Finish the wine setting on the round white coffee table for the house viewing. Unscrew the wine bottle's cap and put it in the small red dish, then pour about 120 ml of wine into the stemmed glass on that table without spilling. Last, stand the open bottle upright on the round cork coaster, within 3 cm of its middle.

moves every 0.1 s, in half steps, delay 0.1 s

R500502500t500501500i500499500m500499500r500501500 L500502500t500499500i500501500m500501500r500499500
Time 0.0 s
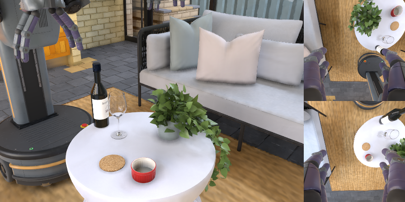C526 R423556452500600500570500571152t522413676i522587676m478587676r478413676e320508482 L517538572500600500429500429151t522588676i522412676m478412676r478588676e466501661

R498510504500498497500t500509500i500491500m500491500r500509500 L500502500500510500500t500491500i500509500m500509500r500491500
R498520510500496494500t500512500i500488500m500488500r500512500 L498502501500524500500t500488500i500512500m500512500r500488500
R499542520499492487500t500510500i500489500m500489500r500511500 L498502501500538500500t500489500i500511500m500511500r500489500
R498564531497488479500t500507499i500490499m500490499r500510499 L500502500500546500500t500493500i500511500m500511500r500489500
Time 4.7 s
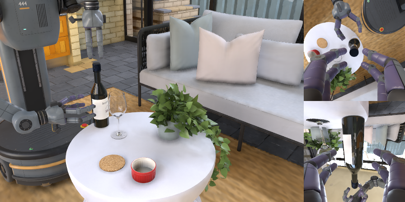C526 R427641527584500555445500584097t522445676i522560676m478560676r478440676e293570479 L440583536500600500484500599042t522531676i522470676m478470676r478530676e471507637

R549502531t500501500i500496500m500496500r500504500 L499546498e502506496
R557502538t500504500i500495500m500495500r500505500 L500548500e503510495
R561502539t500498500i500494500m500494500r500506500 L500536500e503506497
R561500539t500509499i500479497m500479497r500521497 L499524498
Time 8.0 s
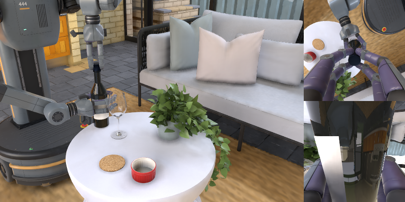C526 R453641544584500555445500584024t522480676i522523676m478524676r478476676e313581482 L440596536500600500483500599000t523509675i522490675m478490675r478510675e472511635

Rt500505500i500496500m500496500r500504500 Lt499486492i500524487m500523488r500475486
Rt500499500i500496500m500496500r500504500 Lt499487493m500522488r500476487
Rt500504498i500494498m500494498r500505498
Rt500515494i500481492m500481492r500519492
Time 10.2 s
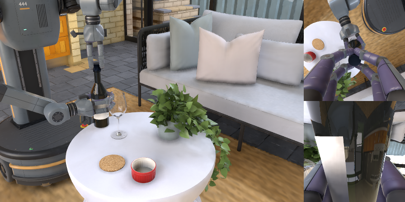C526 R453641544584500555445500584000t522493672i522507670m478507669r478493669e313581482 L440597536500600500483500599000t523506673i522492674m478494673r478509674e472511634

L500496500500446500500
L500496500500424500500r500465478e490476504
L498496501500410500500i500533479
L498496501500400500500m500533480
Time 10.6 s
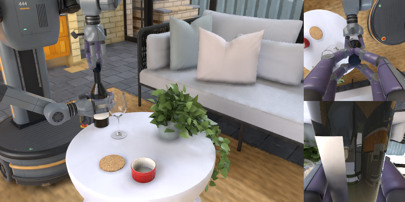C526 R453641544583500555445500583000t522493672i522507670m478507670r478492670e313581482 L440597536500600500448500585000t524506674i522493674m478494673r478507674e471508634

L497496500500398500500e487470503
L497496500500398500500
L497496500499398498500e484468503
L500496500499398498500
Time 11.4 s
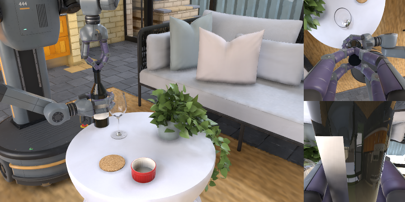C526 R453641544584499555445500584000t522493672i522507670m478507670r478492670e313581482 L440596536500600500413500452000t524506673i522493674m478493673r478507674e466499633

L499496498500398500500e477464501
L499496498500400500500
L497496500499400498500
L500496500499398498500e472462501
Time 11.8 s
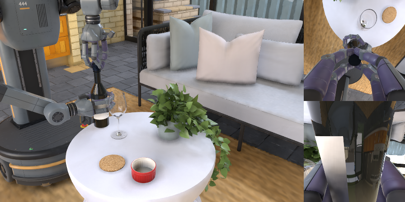C526 R453641544584499555445500584000t522493672i522507670m478507670r478492670e313581482 L440596536500600501471500404000t524506673i522493674m478493673r478507674e462493632

Rt500520489i500479490m500480490 L500494500500398500500
L499494498500400500500e467462499
L500494500500400500500
L498492501500398500500e462460499
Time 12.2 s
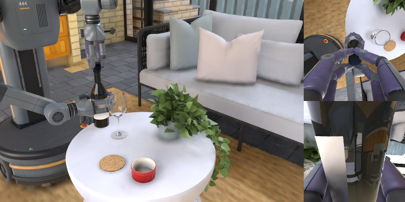C526 R453641544583500555445500583000t522493672i522507670m478507670r478492670e313581482 L440596536500600500546500411000t524506673i522493674m478493673r478507674e456486630

L500492500500398500500e466466501
L499492498500400500500e481480506
L499492498500400500500r500465478e492490509
L500492500500398500500e496494511
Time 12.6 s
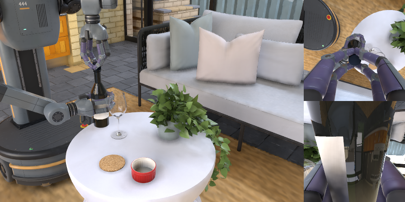C526 R453641544584500555445500584000t522493672i522507670m478507670r478492670e313581482 L440596536500600500595500468000t524506673i522493674m478494673r478507674e450481628

L500492500500398500500e496494511
L500492500500400500500e498496513
L500492500500406500500t498478487i500534478e512508516
L498500501500416500500e527522519
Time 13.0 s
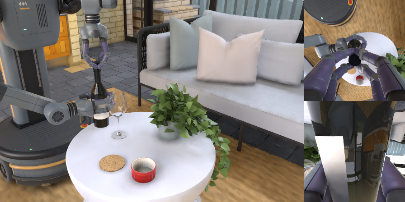C526 R453641544584500555445500584000t522493672i522507670m478507670r478492670e313581482 L440594535500600500590500543000t524506673i522493674m478494673r478508675e450481629

L501506502500438500500e527524516
L501504502501462502500e519518513
L498502501501482502500
hold
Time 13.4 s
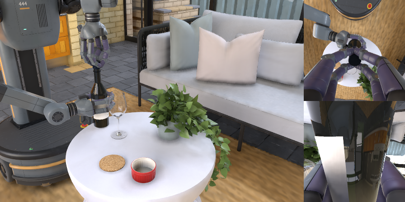C526 R453641544584500555445500584000t522493672i522507670m478507670r478492670e313581482 L440594535500600500560500580000t524506673i522493674m478494673r478508675e456486631

Rt500520488m500481491
hold
hold
hold
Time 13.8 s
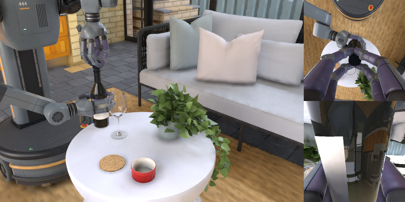C526 R453641544584500555445500584000t522494671i522507670m478507670r478492670e313581482 L440594536500600500558500581000t524506673i522493674m478494673r478508675e456486631

L500504500
L500506500
hold
hold
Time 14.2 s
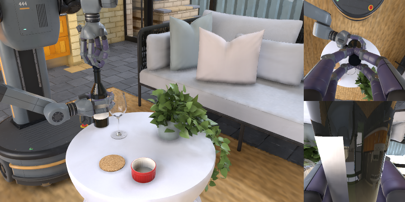C526 R453641544584500555445500584000t522494671i522507670m478507670r478492670e313581482 L440594536500600500558500581000t524506673i522493674m478494673r478508675e456486631

hold
L500492500e503500513
L500480500e509506519
L500462500e514512525
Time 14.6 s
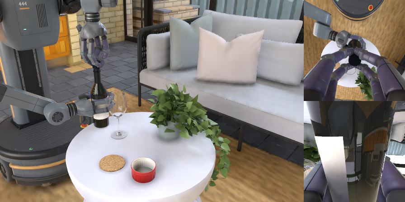C526 R453641544584499555445500584000t522494671i522507670m478507670r478492670e313581482 L440593536500600500558500581000t524506673i522493674m478494673r478508675e456486631

L502450499e518516527
L508450491499500498500e509508516
L514460477497502497500
L527476449496504495500
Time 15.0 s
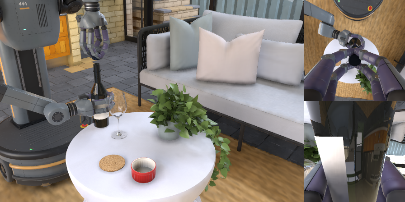C526 R453641544584500555445500584000t522494671i522507670m478507670r478492670e313581482 L441583534500600499558501581000t524506673i522493674m478494673r478508675e460490635

Rt500521487 L540490425493506492500e500512455
L547506414492508491500e509526450
L548520415489510491500
L545538421485512489500
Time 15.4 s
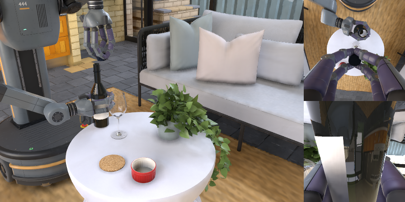C526 R453641544584500555445500584000t522494671i522507670m478507670r478492670e313581482 L450581518505600494563501578000t524506673i522493674m478494673r478508675e460493626

L540554427484512488500
L538564432484512488500
L537570433484512488500e512542465
L537570436484512485500e513548467
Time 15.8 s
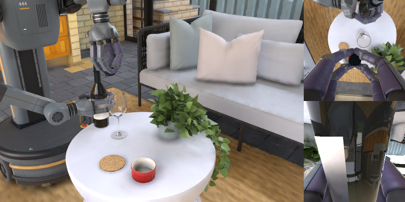C526 R453641544584499555445500584000t522494671i522507670m478507670r478492670e313581482 L459592502512598483570504572000t524506673i522493674m478494673r478508675e461500615

L538570434484512485500e505538466
L535570434484512488500e498534464
L537572436484512488500e497536463
L535572437484512488500e503550468
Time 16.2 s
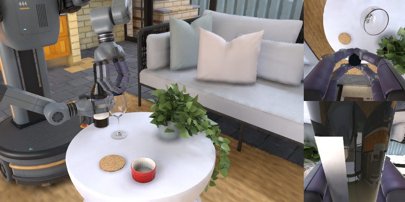C526 R453641544584499555445500584000t522494671i522507670m478507670r478492670e313581482 L467607487519594472576504565000t524506673i522493674m478494673r478508675e463510606

L535572437484512488500e505560469
L535574437485512489500
L538576437487510488500
L536576439487510488500
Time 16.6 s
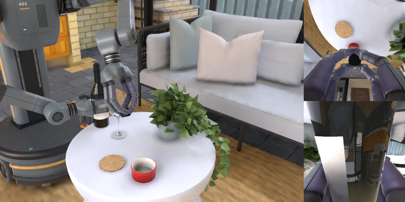C526 R453641544584500555445500584000t522494671i522507670m478507670r478492670e313581482 L475622472523589461582504557000t524506673i522493674m478494673r478508675e463524598

L534576438485512489500
L534574438485510489500
L535576440485510489500
L533574441487510488500
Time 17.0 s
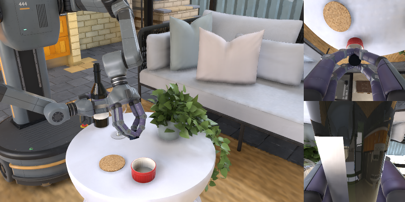C526 R453641544584500555445500584000t522494671i522507670m478507670r478492670e313581482 L483638458526584452586502551000t524506673i522493674m478494673r478508675e458540588

L533572444488508489500
Rm500482492r500520491 L524558452489508491500
L519546464491506492500
L514528477
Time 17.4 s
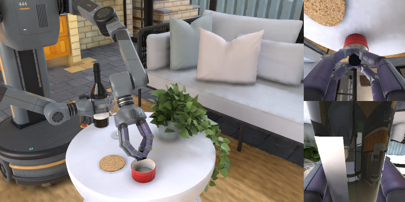C526 R453641544584500555445500584000t522494671i522507670m478507670r478492670e313581482 L489651447528579445589500545000t524506673i522493674m478494673r478508675e449560580

L508518488
L503508492496500498500
hold
hold
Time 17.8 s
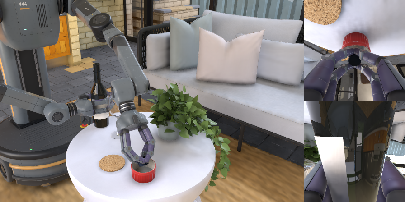C526 R453641544584499555445500584000t522494671i522507670m478507670r478492670e313581482 L490654445528577442590500544000t524506673i522493674m478494673r478508675e444567578

hold
hold
hold
L503502497
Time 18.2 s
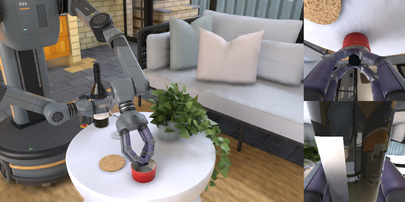C526 R453641544584499555445500584000t522494671i522507670m478507670r478492670e313581482 L490654445528577442590500544000t524506673i522493674m478494673r478508675e444567578

hold
L502502496
hold
hold
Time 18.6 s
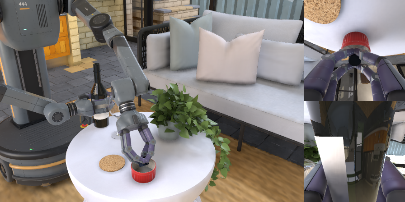C526 R453641544584499555445500584000t522494671i522507670m478507670r478492670e313581482 L490654445528577442590500544000t524506673i522493674m478494673r478508675e443567578

Rt500522486
Lt500499500i500501500m500493500r500507499
Lt500499500
Lt500499500i500501500m500493499r500507499
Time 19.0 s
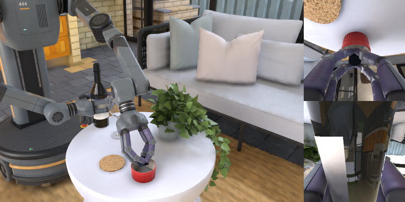C526 R453641544584499555445500584000t522494671i522507670m478507670r478492670e313581482 L490654445528577442590500544000t524507674i522492675m478493673r478510674e443567578

Lm500493499r500507499
Lm500492500r500507499
Lm500489502r500508499
Lm500487503r500511501
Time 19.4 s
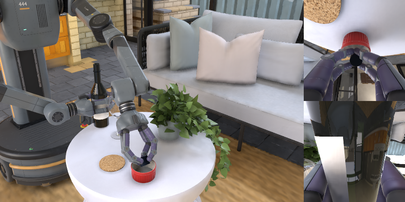C526 R453641544584499555445500584000t522494671i522507670m478507670r478492670e313581482 L490654445528577442590500544000t524507674i522491675m478483672r478520673e443567578

Lm500487503r500514503
Lm500487502r500515503
Lm500488501r500515502
Lm500488500r500512500
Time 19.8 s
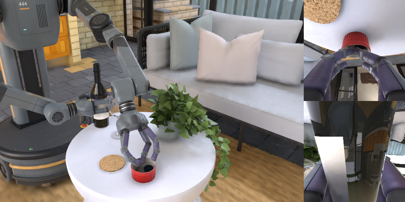C526 R453641544584499555445500584000t522494671i522507670m478507670r478492670e313581482 L490654445528576442590500544000t524507675i522491675m478467676r478536676e443567578

Lm500490500r500507500
Lr500502500
hold
hold
